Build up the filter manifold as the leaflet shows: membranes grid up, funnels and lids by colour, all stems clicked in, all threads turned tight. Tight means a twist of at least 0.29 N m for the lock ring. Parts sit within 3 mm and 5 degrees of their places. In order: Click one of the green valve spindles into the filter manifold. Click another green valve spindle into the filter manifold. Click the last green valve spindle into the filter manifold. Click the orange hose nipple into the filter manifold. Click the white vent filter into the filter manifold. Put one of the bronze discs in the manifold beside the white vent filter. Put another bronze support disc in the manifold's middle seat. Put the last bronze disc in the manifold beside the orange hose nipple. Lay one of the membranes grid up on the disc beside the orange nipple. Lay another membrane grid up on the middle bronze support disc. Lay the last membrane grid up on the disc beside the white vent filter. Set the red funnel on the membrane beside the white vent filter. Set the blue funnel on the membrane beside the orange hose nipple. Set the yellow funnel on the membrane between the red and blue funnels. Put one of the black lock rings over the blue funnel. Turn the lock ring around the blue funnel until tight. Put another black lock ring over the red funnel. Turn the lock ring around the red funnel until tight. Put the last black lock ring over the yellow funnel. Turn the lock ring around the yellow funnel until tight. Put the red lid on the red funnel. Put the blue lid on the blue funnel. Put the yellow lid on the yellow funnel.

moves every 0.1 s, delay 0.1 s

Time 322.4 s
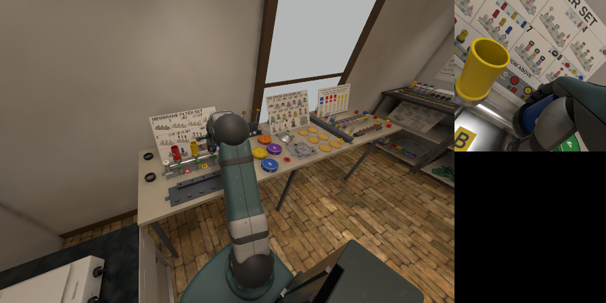C541 R475651435501600495478505597070t515508625i526591625m509594626e502555334 E462541

R528504496508505502500i498494501m499500500
R515499520511503502500i499493501m500503500
R495500522506498500500t500499500i500498500
R478503507500493498500
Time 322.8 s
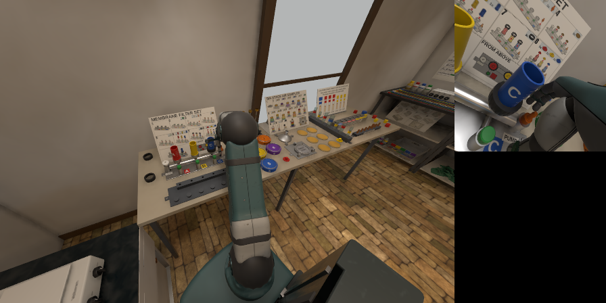C541 R486651438499600505485495599069t515504624i523589625m506588625e506553334 E462541

R468501495497491497500
R468502494496490496500i500501500
R479503497498488494500
R490501498502486491500
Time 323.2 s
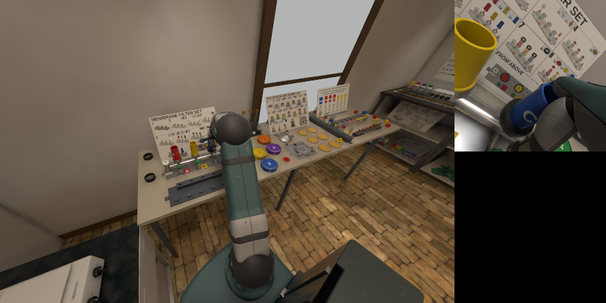C541 R475652438503600502474499596070t515504624i524589625m506589625e501556336 E462541

R497499498504485491500
R498500498505485490500
R498501499505485490500
R498501498506486490500t500505500i500495500m500495500
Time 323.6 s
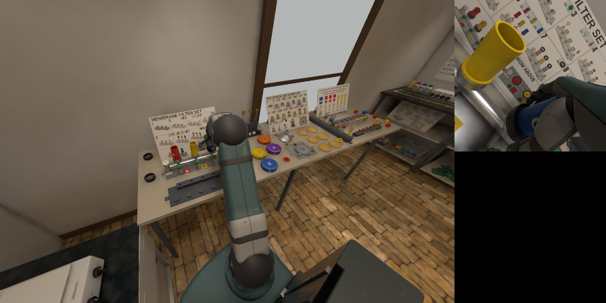C541 R473652438516598509453500588070t515504624i524589625m506589625e500556335 E462541

R499500498507486490500t500506500
R499500498508486491500i500495500m500495500
R499501498505491494500t500505500i500495500m500495500
Rt500505500i500495500m500495500
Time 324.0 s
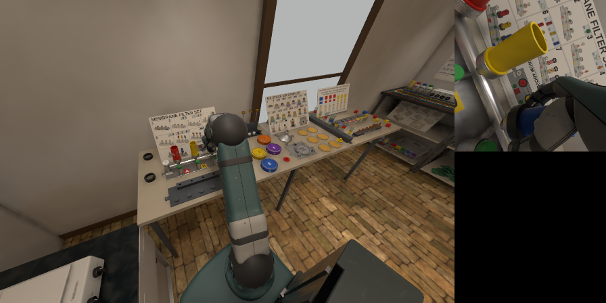C541 R473652438527593523436500576060t515509624i524584625m506585625e499554334 E462541

R500501500i500495500m500495500
Rt500504500i501500500m500501500
Rt500507500i500497500m500497500
Rt501516498i499493499m500492498
Rt502523496i499487499m500487498
R501500501497505504500
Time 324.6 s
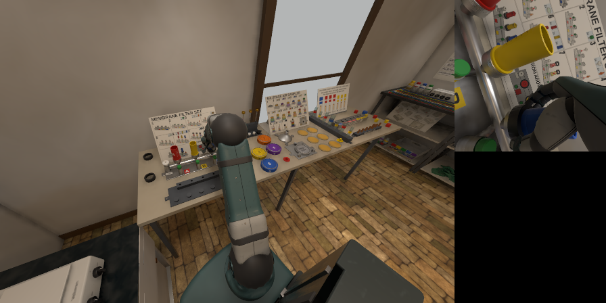C541 R473653437528593525433500575053t515514624i524581625m506582625e499554333 E462541

R501499502494511508500t502524495i499487498m500486497
R502499503493514510500
R503499503493515510500i498488498
R504499502494516510500
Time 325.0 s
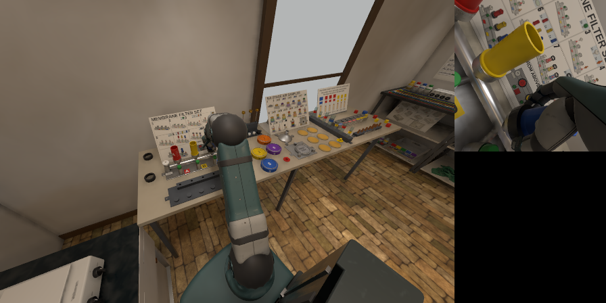C541 R473653437522596516444500583051t512514624i525579625m507581625e499555335 E462541

R504499502494516510500t508525496m499487498
R505499502495516510500
R506500502496516510500
R506500501497516511500t510525496
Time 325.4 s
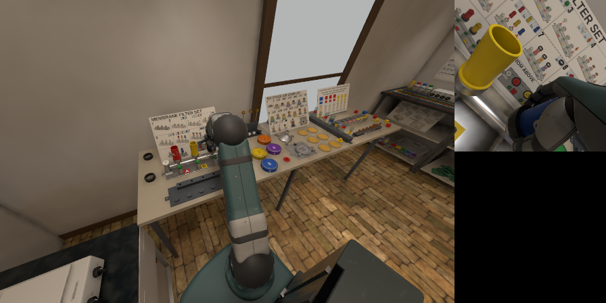C541 R473652438510599504463500593051t511514624i525578625m507582625e500556336 E462541

R506500501497516511500
R507500501498516511500t511525495
R508501501498517511500
R509501500498517512500t505523495m498485497
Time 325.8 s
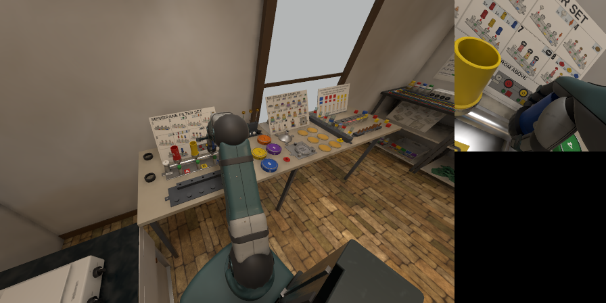C541 R472652438494600500485499599049t516516625i525577625m507582625e501556336 E462541

R509500500499516512500
R509501500500516512500
R509501499501516512500
R511501498501516512500
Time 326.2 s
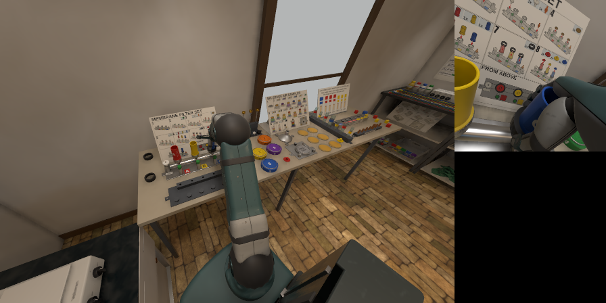C541 R472652438478597502507500600048t517517624i525577625m507583625e502555335 E462541

R511501497501515512500t501519496m499483497
R511501497501511509500t498520495m499486497
R510501498
hold
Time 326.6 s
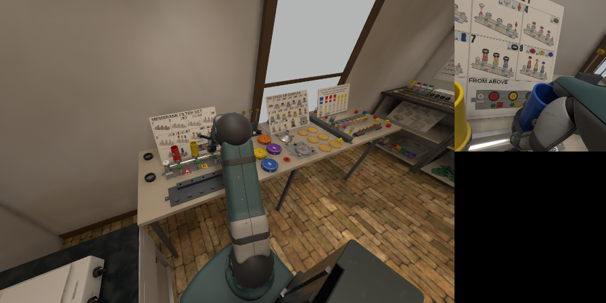C541 R472652438464593510525500597047t517518624i525577625m508583626e503554333 E462541

Rt502520496
R509501498499501500500t500516497i498492499m498488498
R509500499498496495500t500506499i499497499m499495499
R508499499498490490500t500499500i500501500m500501500
R506498500498488488500t499497500i500503500m500503500
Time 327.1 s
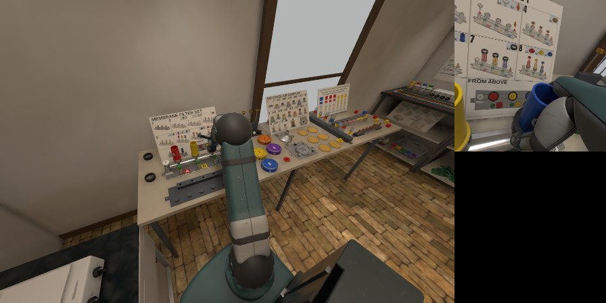C541 R473652438466594508523500597048t518517624i526578625m508584626e503554334 E462541

R504495500498487488500t497496500i500504500m500505500
R500490500499486488500t496487500i498511500m499512500
R498486500500485488500t496486500i498512500m499507500
R497481500500485489500t498490500i498508500m499501500
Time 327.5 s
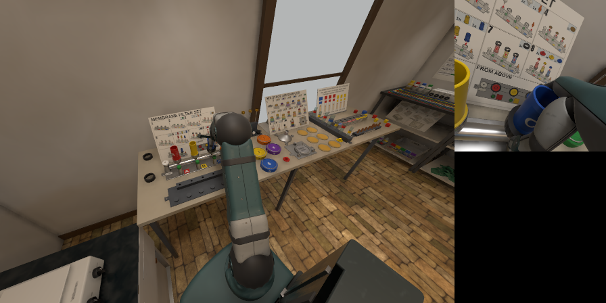C541 R474650438481598501503500600061t517511624i526585625m508590626e502554334 E462541

R498478500501485489500t499498500i499501500
R498475500501487491500m499498500
R498473500501491494500i500498500
R499472500500495497500
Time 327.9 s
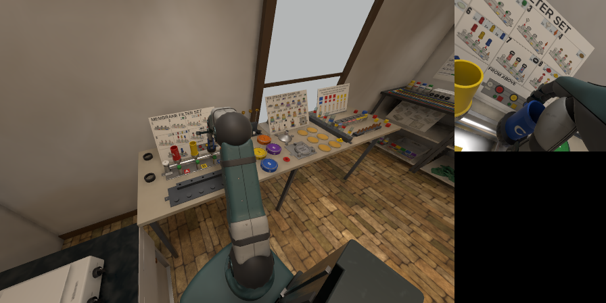C541 R474641438497600500482500598075t515502624i524592625m507591626e502552332 E462541

R499469500500498499500
R494463497500499500500
R487458493500498500500
R473467486500495500500
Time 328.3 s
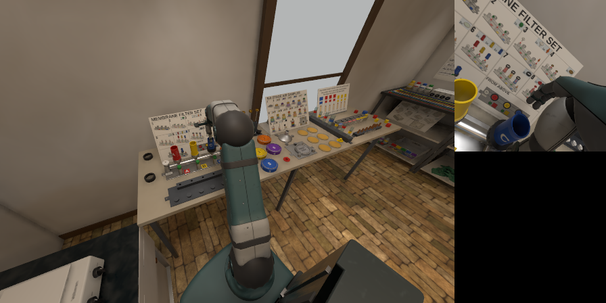C541 R472627437500600500477500597074t515503625i524591625m507591626e502549328 E462541

R460482480500492500500
R453493478500491500500
R451497477500491500500
R451499476500491500500
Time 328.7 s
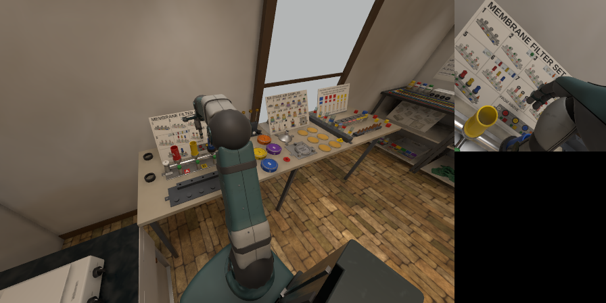C541 R458618430500600500467500594074t515503625i524591625m507591626e499546322 E462541

R450499475500490500500
R449499475500490500500
R449499475499491500500
R450499475499491500500
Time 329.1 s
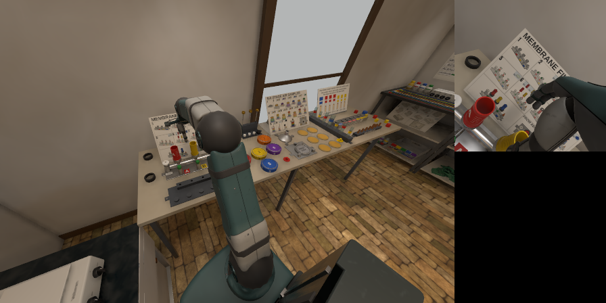C541 R437617420500600501454500589074t515503625i524591625m507591626e493546319 E462541

R450500475500491500500
R450504475500491501500
R451509476500491501500
R456520479500492500500
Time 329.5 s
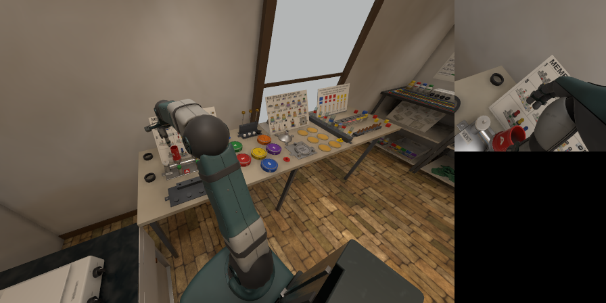C541 R416618410500600500442500581074t515503625i524591625m507591626e486548318 E462541

R463533481500493500500
R469541484500494501500
R473545486500495501500
R475546487500496501500
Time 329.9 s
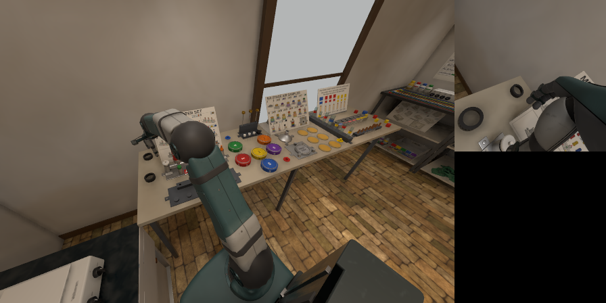C541 R400630402500600500434500575074t515503625i524591625m507591626e478553320 E462541

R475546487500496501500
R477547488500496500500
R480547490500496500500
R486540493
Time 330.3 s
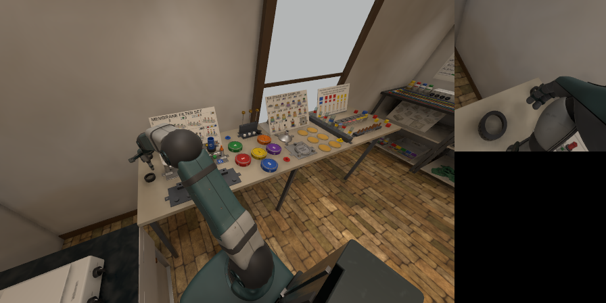C541 R390650397500600500429501570074t515503625i524591625m507591626e470560323 E462541

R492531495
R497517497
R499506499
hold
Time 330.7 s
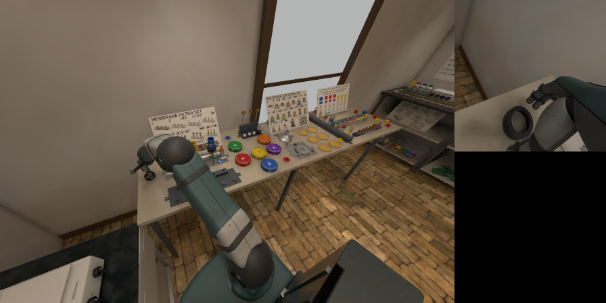C541 R386664395500600499428501569074t515503625i524591625m507591626e465567326 E462541

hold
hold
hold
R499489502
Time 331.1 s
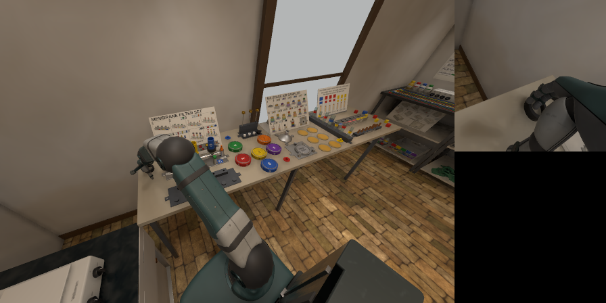C541 R385664395500600500428500569074t515503625i524591625m507591626e464567326 E462541

R497480506
R490487518
R484502528500501500500
R485513527500501500500
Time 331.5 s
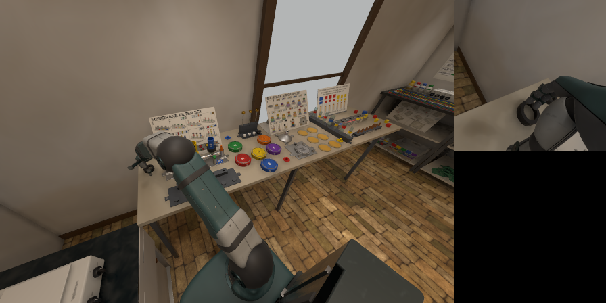C541 R383659399500600500428500569074t515503625i524591625m507591626e464568327 E462541

R491515518
R497509508501501501500
hold
hold
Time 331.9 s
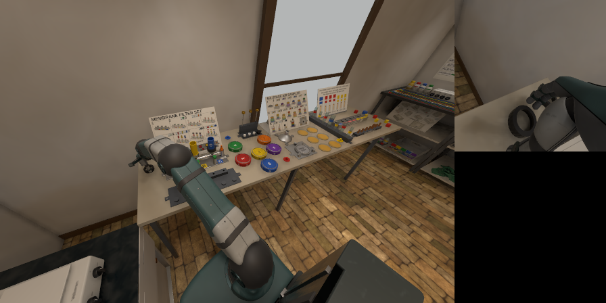C541 R379664407500600500429500570074t515503625i524591625m507591626e460578332 E462541

R500500500
R499501502t500504500i500496500m500496500
R496505510i500498500m500498499
R493510517500501500500i500497500m500497500
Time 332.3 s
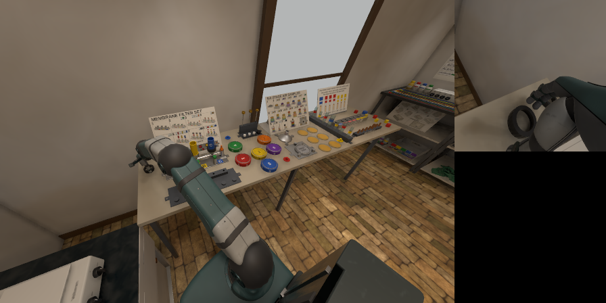C541 R379664407500600500429500570072t515503625i524590625m507591626e460578332 E462541

R494517514t500503500i500498500m500498500
R497520506t500499500i500499500m500499500
R500513501t501500500
R500504500t500499500
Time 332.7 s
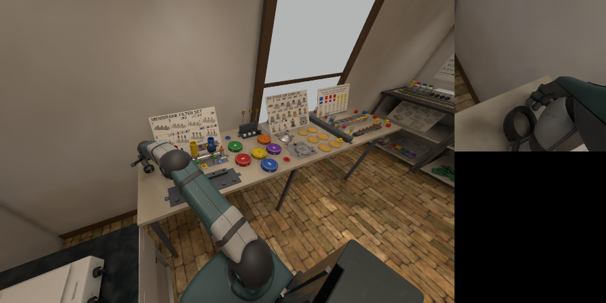C541 R377671412500600500430500571065t515507625i524587625m506587626e458587336 E462541

hold
Rt500504500i500495500m500495500
hold
Rt500504500i500495500m500495500
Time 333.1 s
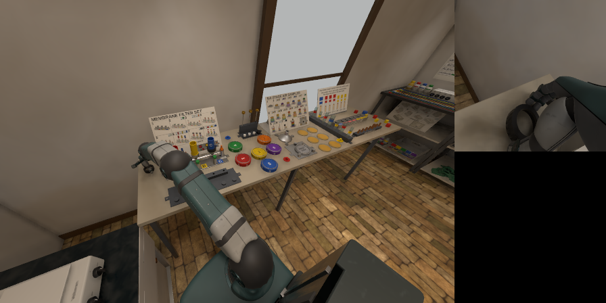C541 R377672412500600500430500571062t515508625i524585625m506585625e458587336 E462541

Rt500504500i500495500m500495500
Rt500504500i500495500m500495500
Rt500499500i500495500m500495500
Rt500502500i500499500m500499500
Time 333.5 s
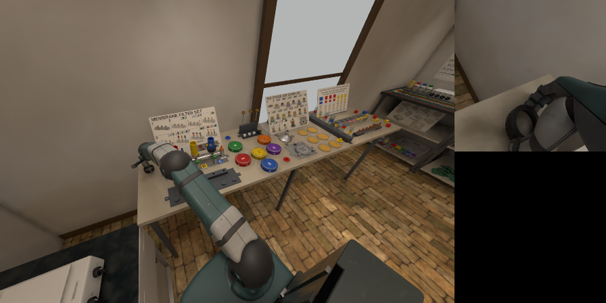C541 R377672412500600500430500571055t515510625i524580625m506580626e458587336 E462541

Rt500507500i500499500m500499500
Rt501513499i499498500m500498499
Ri499496500m500496499
Rt500511499i499494500m500494499
Ri500493499m500493499
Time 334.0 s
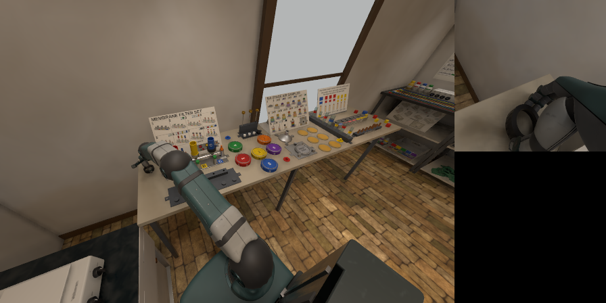C541 R377672412500600500430500571053t516512624i524580626m506581625e458587336 E462541

hold
hold
R503489500
R506476501500501500500
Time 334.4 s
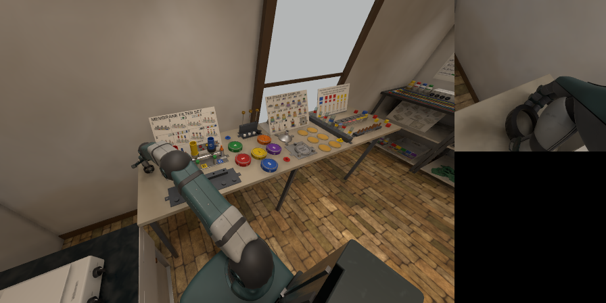C541 R377672412500600500430500571053t515511624i524579625m506580625e458587336 E462541

R514464501500502500500
R521460502500502500500
R527458503500503500500
R530459504500504500500
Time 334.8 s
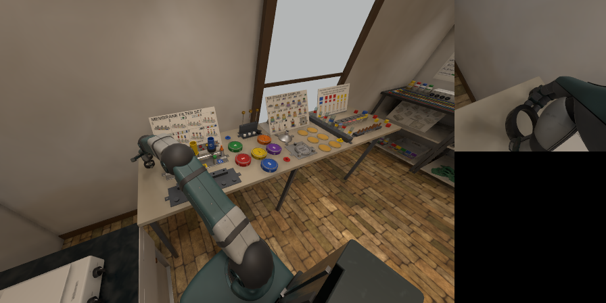C541 R382658412500600501431499572053t515511624i524579625m506580625e463577333 E462541

R531459503499504499500
R531460503499504499500
R531460504500504500500
R532461504500504500500
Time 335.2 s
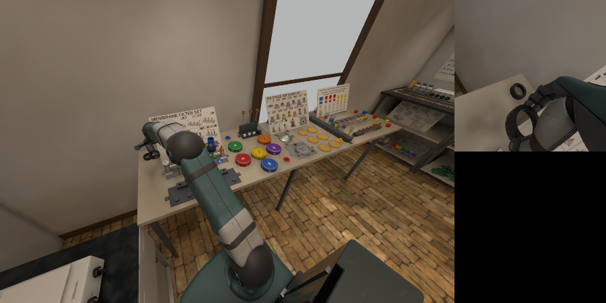C541 R395641413500600500436500576053t515511624i524579625m506580625e472564329 E462541

R535463504499505499500
R539469505499505499500
R543481505500506500500
R544495505500506500500
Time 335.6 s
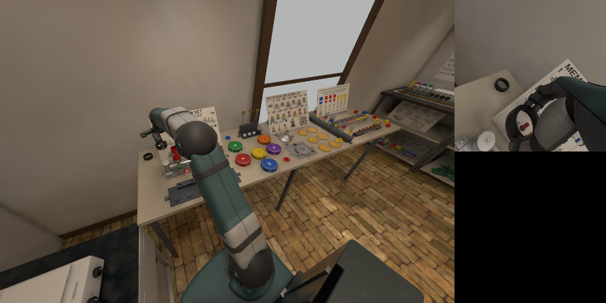C541 R410625415500600500441500581053t515511624i524579625m506580625e481554324 E462541

R531509504500504499500
R515518503499502499500
R505515502t501512499
hold
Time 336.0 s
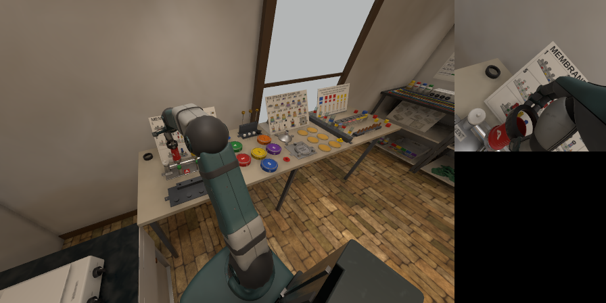C541 R423628416500600500447500584053t515511624i524579625m506580625e487550322 E462541

hold
hold
R499502501
R499504502
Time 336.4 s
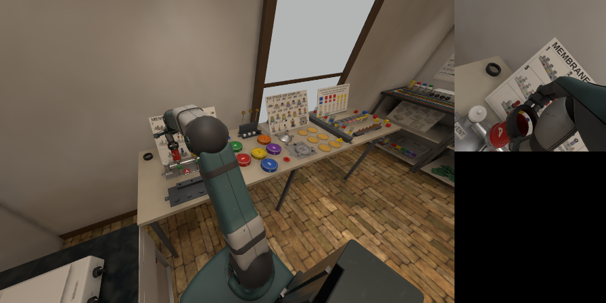C541 R423629416500600500447500585053t515511624i524579625m506580625e487550323 E462541

R499506501
R500508500
R500511500
R500512500
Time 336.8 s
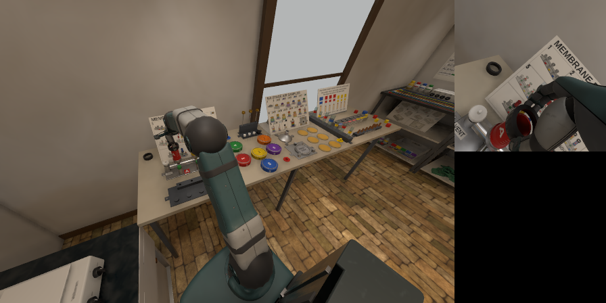C541 R423631417500600500447500585053t515511624i524579625m506580625e486551323 E462541

R500508500
hold
hold
hold
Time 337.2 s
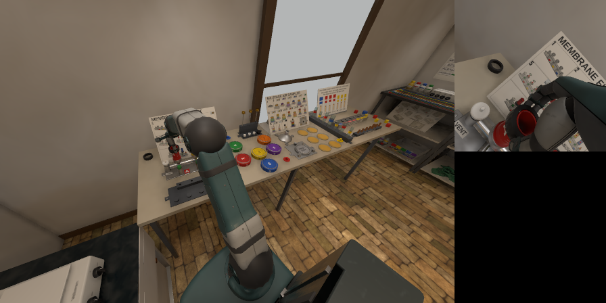C541 R423635417500600500447500585053t515511624i524579625m506580625e485552324 E462541

R500510500
R500519500
R500524501
R500524500
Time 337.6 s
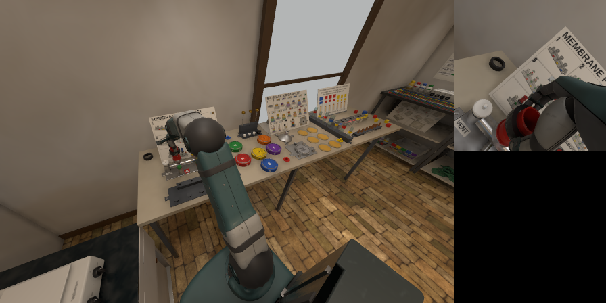C541 R423640417500600500447500585053t515511624i524579625m506580625e485553325 E462541

R500521500
R500516500
R501512500
R500508500
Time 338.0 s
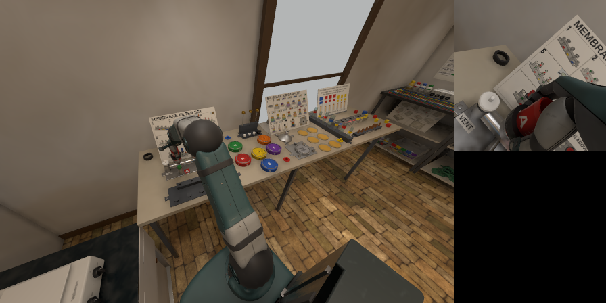C541 R423649417500600500447500585053t515511624i524579625m506580625e483556328 E462541

R500507500
R500506500
hold
R500501500
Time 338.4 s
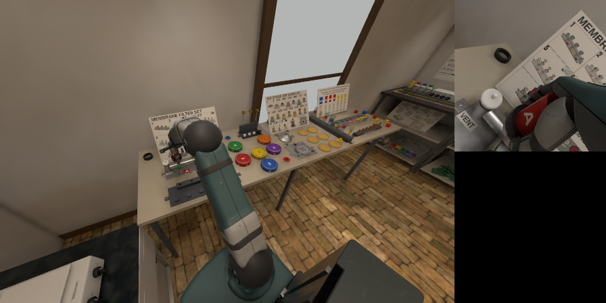C541 R423651417500600500447500585053t515511624i524579625m506579625e483557329 E462541

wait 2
Rt501506500i499497500m500497500
Rt500499500i500499500m500499500
Rt500498500i500502500m500502500
Rt500496500i500504500m500504500
Rt500496500i500505500m500505500
Rt500497500i500505500m500505500
Rt499500500m500503500
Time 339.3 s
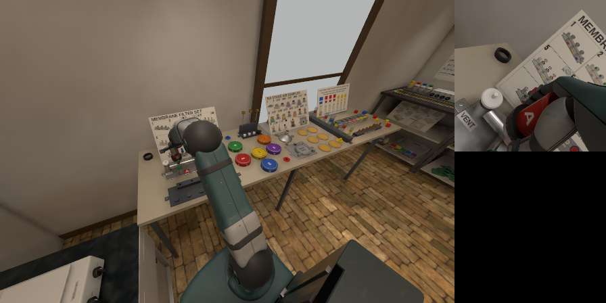C541 R423651417500600500447500585062t515507625i524584625m506584626e483557329 E462541

R500500500t500501500
R503499503504501502500
R507496509510502506500
R501495506508501505500
